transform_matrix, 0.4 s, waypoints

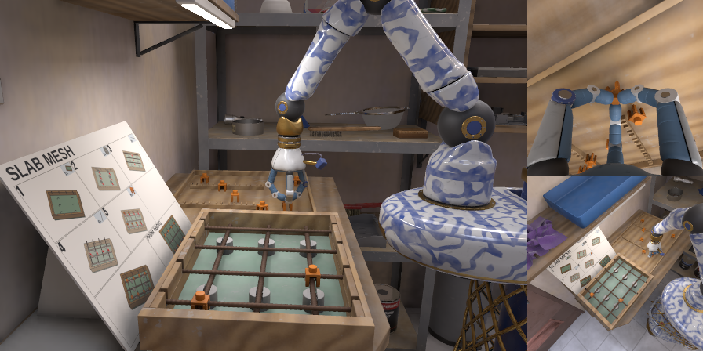R 438 -136 35, 0 -1 -100, 82 58 0, 8, tips 0 -12 132, 11 7 132, -10 6 132. Base. Camera 452 912 390, 5 -96 -26, -100 -5 1
matrix: -0.577 0.817 0.003 0.438 0.817 0.577 -0.005 -0.136 -0.006 -0.001 -1.000 0.035; gripper: 0.008; thumb: 0.000 -0.012 0.132; index: 0.011 0.007 0.132; middle: -0.010 0.006 0.132
base: 0.000 0.000 0.000

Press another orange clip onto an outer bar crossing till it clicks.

matrix: -0.577 0.817 0.003 0.448 0.817 0.577 -0.005 -0.103 -0.006 -0.001 -1.000 0.092; gripper: 0.007; thumb: 0.000 0.006 0.117; index: -0.012 -0.008 0.108; middle: 0.013 -0.007 0.108
